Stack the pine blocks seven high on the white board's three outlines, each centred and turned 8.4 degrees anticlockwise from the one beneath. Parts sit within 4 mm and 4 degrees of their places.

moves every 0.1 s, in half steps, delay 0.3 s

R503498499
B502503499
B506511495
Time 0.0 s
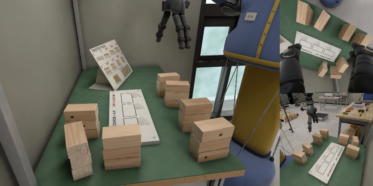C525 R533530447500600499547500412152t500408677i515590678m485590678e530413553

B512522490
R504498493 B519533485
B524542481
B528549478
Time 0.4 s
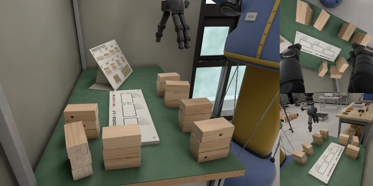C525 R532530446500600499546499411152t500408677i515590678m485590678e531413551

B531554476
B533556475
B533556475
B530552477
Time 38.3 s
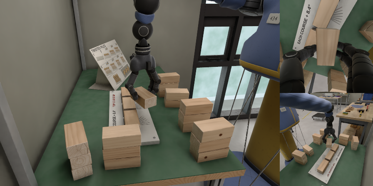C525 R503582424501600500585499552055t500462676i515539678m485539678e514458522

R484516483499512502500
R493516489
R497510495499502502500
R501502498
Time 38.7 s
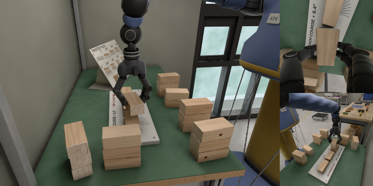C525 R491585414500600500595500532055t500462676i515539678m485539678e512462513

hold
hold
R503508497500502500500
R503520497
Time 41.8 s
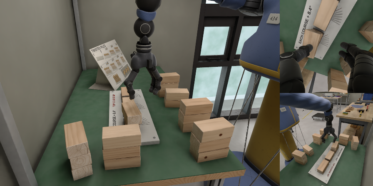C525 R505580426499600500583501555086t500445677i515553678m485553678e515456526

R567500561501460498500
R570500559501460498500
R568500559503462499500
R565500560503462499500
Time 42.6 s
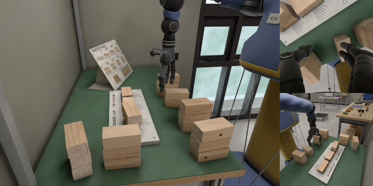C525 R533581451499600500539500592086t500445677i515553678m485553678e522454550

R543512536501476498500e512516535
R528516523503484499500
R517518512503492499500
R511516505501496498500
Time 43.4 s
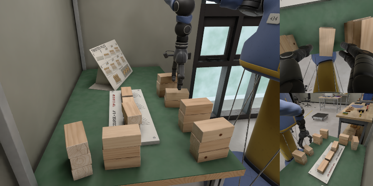C525 R550586467500600500506500600086t500445677i515553678m485554678e526457562

R501524496501500498500t500505500i500495500m500495500
R501536498t500505500
R501538498t500505500i500495500m500495500
R503536499t500505500i500495500m500495500
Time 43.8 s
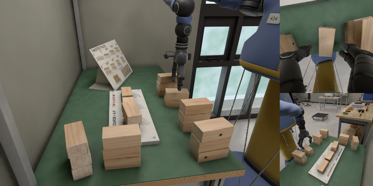C525 R550587467499600500505500600085t500445677i515553678m485553678e525458562

R503530497t500505500i500495500m500495500e495522496
R503522499t500505500i500495500m500495500
R503514499t500505500i500495500m500495500
R504508499t500505500i500495500m500495500
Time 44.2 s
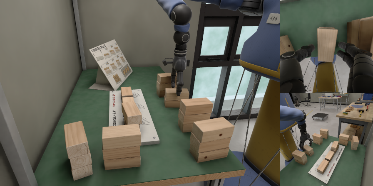C525 R549596467501600500505500600071t500453677i515547678m485547678e523465560

Rt500505500i500494500m500495500
R503500499t500505500i500494500m500494500
Rt500503499i500498499m500498499
Rt500508498i500494498m500494498
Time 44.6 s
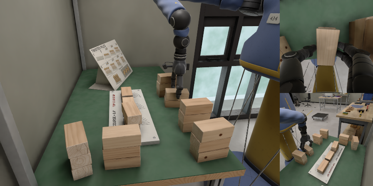C525 R550600467501600500505500600060t500459677i515541678m485541678e522467559

Rt500513497i500490498m500490498
Rt500514497i500489498m500489498
Rt500514497i500488498m500489498
R501488498t500514497m500489498
R497472497501502503500
R487458494501508503500
R474452490500516500500
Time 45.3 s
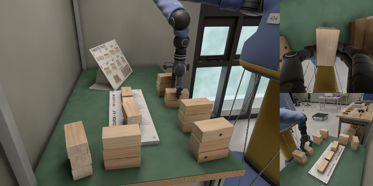C525 R550600467500600500505500600055t500461676i515539678m485539678e522467559

R459458485500524500500e511474512
R445468481500532500500e507478504
R436474476500536500500
R434478477500536500500
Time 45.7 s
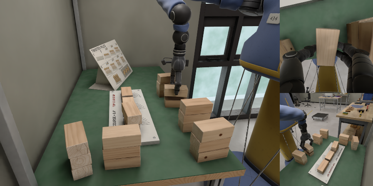C525 R546593466500600500512500599055t500461676i515539678m485539678e524463560

R436480478502536501500
R436480478502536501500
R436480476501536503500e495492488
R436480476499536502500e496492484
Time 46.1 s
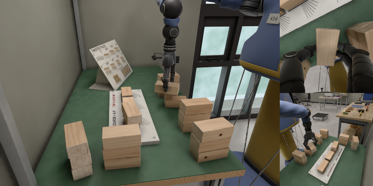C525 R535588462500600500532500595055t500461676i515539678m485539678e524459559

R436480476499536502500e496494486
R436480478499536502500
R436480478501536503500
R434480477501536503500
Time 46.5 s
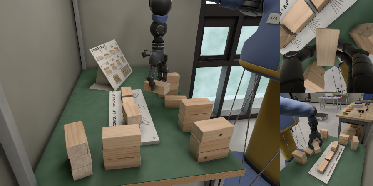C525 R521584458500600500557499583055t500461676i515539678m485539678e523457556

R434478476499536502500
R436480478499538502500e493498477
R441484480501536503500
R446486479501532503500
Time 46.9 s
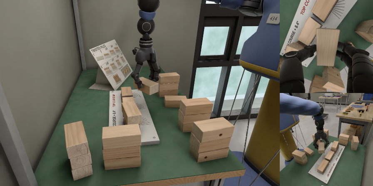C525 R505581453500600501578499562055t500461676i515539678m485539678e521457551

R453494483499526502500
R466506487499518502500
R480512492500512500500
R489512495499508502500
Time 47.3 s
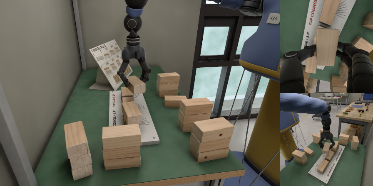C525 R491578448500600501592499539055t500461676i515539678m485539678e520456546

R495506496499504502500
hold
hold
R503496499
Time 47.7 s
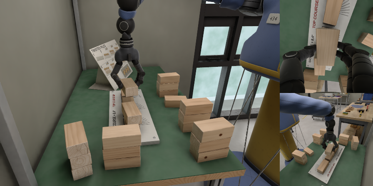C525 R485580447501600500596499529055t500461676i515539678m485539678e518459543

hold
R503504499
R503520497500502500500
R503536497
R503546499e492528491
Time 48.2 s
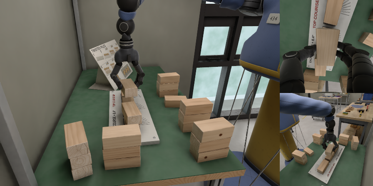C525 R485581446500600500596500529055t500461676i515539678m485539678e518459543

R502544501e493526489
R503538499e494522492
R503526499e495518494
R503514499e497516497
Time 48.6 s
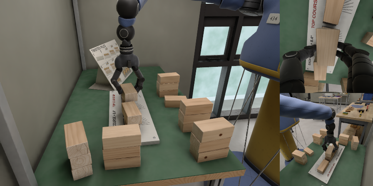C525 R485588446501600500596499528055t500461676i515539678m485539678e517463541

R503504499
R503500499
hold
hold
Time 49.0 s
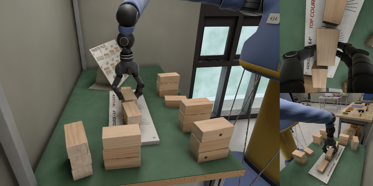C525 R485595446501600500596499528055t500461676i515539678m485539678e516467540

Rt500511498i500492499m500492499
R503496499t500504500i500497500m500497500
Rt500499500i500501500m500501500
Rt500498500i500502500m500502500
Rt500497500i500503500m500503500
Rt500496500i500504500m500504500
Rt500488500i500511500m500511500
Rt500488500i500511500m500511500
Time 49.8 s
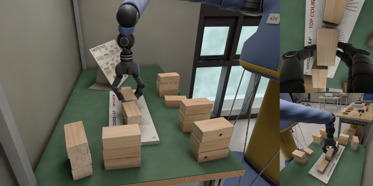C525 R485595446500600500596500528059t500459677i515541678m485541678e516467541

Rt500491500
hold
R503496499
R504482499
